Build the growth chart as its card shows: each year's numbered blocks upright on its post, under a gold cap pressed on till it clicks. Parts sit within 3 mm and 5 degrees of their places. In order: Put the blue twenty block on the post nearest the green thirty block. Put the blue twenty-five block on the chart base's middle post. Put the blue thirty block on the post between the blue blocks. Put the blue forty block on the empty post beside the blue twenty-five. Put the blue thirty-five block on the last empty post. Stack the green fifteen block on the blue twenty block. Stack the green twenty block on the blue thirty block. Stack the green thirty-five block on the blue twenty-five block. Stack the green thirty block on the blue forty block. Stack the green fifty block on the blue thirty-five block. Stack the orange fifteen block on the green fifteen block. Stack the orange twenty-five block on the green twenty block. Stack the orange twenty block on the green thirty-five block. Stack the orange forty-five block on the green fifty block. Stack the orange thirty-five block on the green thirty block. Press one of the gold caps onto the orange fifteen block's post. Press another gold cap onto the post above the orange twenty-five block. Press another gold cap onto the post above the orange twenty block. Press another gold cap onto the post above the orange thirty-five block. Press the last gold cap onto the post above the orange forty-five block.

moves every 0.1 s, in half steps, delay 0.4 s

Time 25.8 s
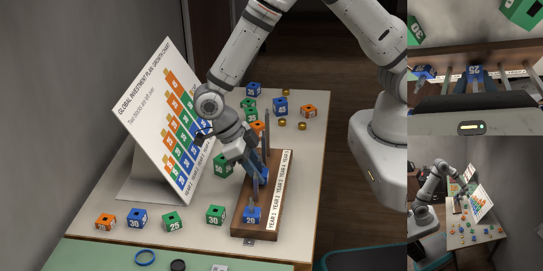C533 R521707511548587487525501597035e552586533

hold
hold
hold
hold
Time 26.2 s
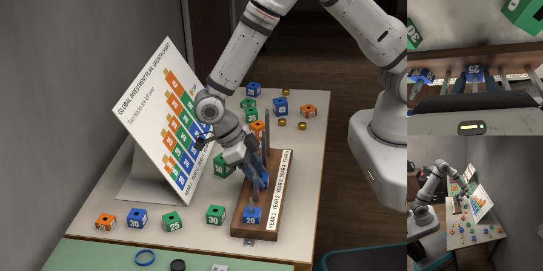C533 R521709511548587487524501597046e551587532

R500480500
R498456499
R492428499500492500500
R484414498500480500500
R470412494500460500500
R459418494501444498500
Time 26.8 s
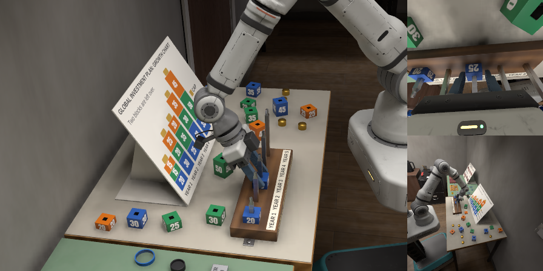C533 R521707511548587488524501597046e551587533

R449430492501434498500
R443440492501432498500
R440448493500428500500
R438452492500426500500
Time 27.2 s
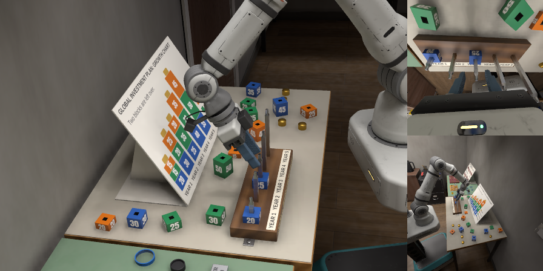C533 R517690511549587496506501600046e558582533

R438458492500426500500
R437462490500426500500
R435468489502426501500
R434470488502424501500
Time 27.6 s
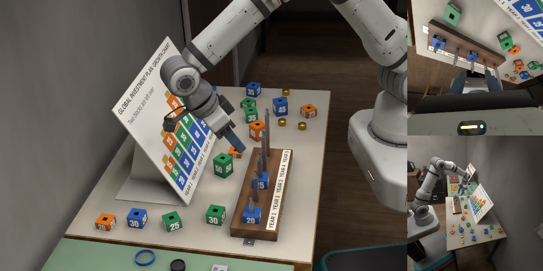C533 R506678509545587520459501591046e556584527

R432474487502424501500
R432476487500424500500
R431480485500424500500
R431484485499424502500
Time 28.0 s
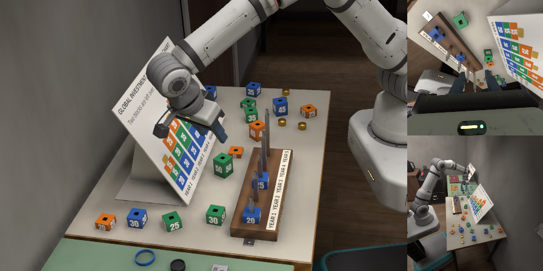C533 R493671507530587539419500559046e555587521

R430490482499424502500
R430492482499424502500
R430498480499422502500
R431504478499422502500
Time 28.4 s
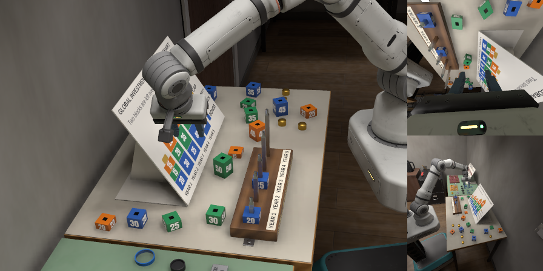C533 R479666505506587549401501511046e554589517

R432512477499424502500
R432520477500424500500
R435534478500426500500
R440548478499428502500
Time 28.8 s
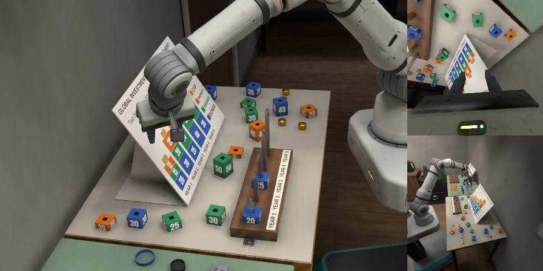C533 R465665501480587545409500459046e555589516

R446568478497436501500
R456588482497446501500
R470606488497464501500
R485612494497480501500
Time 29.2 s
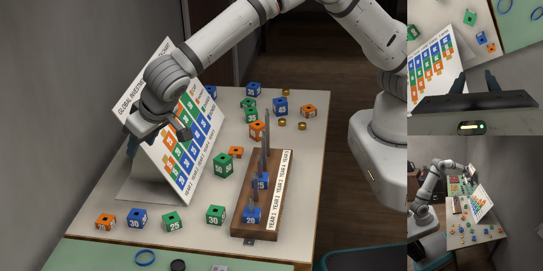C533 R452670496460587530441501419046e554589517

R496598498
R500572500
R502544501500500500500
R502524501
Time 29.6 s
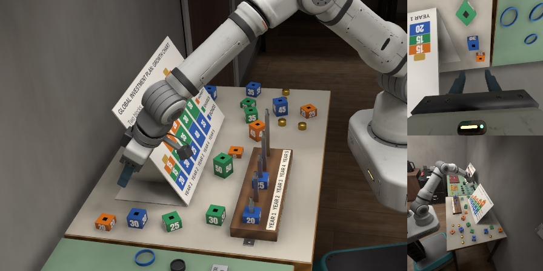C533 R444688493452587515470500404046e548594518

R501510498
hold
hold
hold
